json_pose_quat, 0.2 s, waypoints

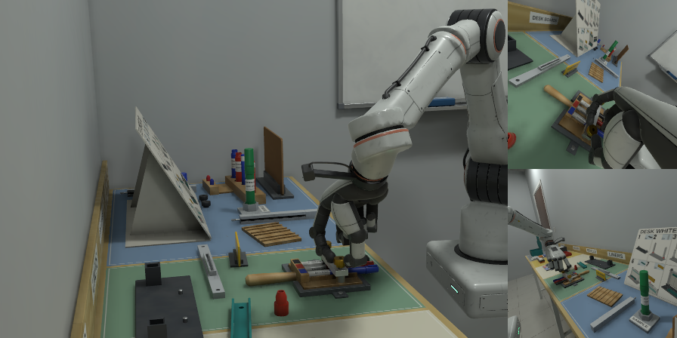R 464 290 45, 0 1 -100, 12 -99 -1, 1, tips 12 49 155, 38 80 156, 9 63 98, -14 59 88, -30 57 80. Base. Camera 683 1458 483, -5 -98 -21, -100 6 -3
{"arm": {"position": [0.464, 0.290, 0.045], "rotation": [0.004, -0.998, -0.060, 0.000], "gripper": 0.001, "thumb": [0.012, 0.049, 0.155], "index": [0.038, 0.080, 0.156], "middle": [0.009, 0.063, 0.098], "ring": [-0.014, 0.059, 0.088], "little": [-0.030, 0.057, 0.080]}, "base": [0.000, 0.000, 0.000]}

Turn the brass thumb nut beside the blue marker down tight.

{"arm": {"position": [0.464, 0.289, 0.044], "rotation": [0.004, -0.998, -0.060, 0.001], "thumb": [0.019, 0.054, 0.152], "index": [0.033, 0.076, 0.153], "little": [-0.031, 0.057, 0.080]}}
